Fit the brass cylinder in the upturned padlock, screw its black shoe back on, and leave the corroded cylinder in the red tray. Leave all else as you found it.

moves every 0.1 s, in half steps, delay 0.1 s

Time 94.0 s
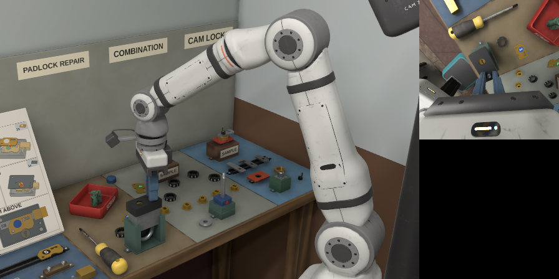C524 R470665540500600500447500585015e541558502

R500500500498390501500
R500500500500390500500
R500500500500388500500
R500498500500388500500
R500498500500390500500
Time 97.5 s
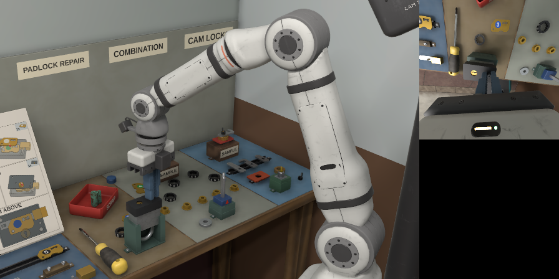C524 R470665540500600500567500575008e541558502

R502500499500610500500
R502500499500610500500
R500500497500610500500
R499500498499610498500
R499500498499610498500
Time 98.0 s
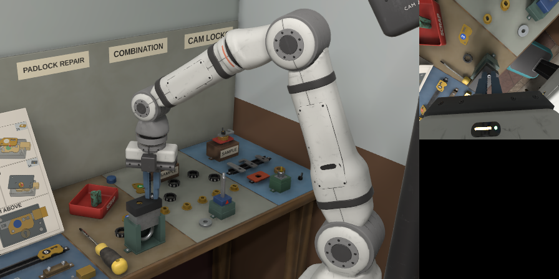C524 R470665541500600500596500471008e541558502

R499500498500610500500
R499500498500610500500
R499500498500612500500
R499500498500612500500
R499500498500608500500
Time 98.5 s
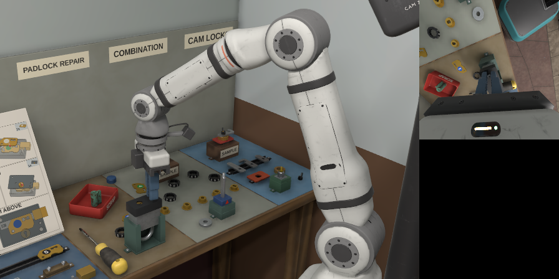C524 R470665540500600500533500405008e541558502

R499500498500592500500
R499500498500572500500
R499500498500542500500
hold
hold
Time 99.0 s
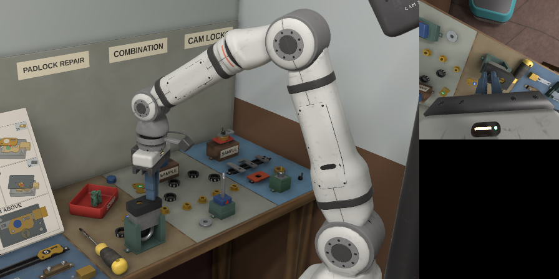C524 R470665540500600500469500405008e541558502

hold
R500500500500498500510
R500500500500498500507
hold
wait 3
R500500500500484500500
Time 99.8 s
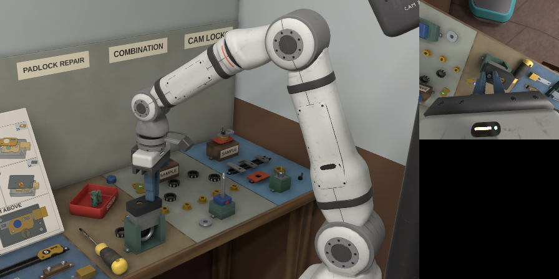C524 R470665540500600500469500405015e541558502

R500498500500458500500
R500498500500430500500
R500498500500406500500
R500500500500394500500
R500500500500390500500
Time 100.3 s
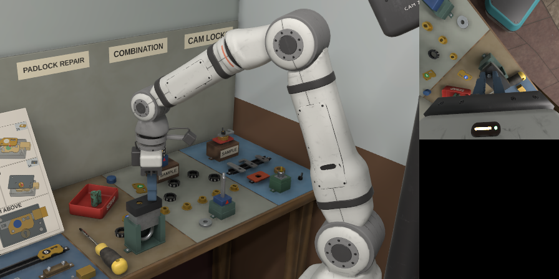C524 R470665540500600500528500404015e541558502

R500500500498390501500
R500500500498390501500
R500500500500390500500
R500500500500390500500
R500500500500390500500
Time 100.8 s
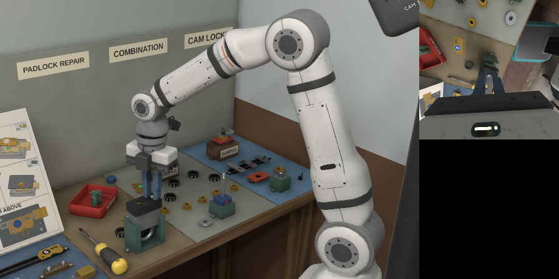C524 R470665540500600500597500475015e541558502

R500500500500390500500
R502500499500388500500
R500498500500388500500
R500498500500390500500
R500500500500390500500
